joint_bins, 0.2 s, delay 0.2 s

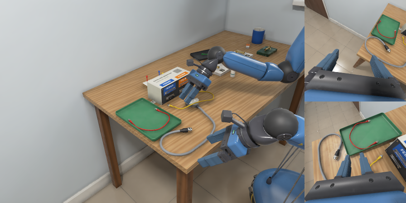R joints -4 12 101 22 -74 150, 627 -98 95, 58 41 -71, 58 -82 0, 28. L joints 15 1 121 25 -80 152, 560 250 138, 71 -23 -66, -31 -95 0, 94. Torso joints 627. Base. Camera 638 794 681, 12 -82 -56, -99 -11 -6

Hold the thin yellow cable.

144 110 144 135 125 118 76 128 128 128 128 128 128 255 128 128 128 128
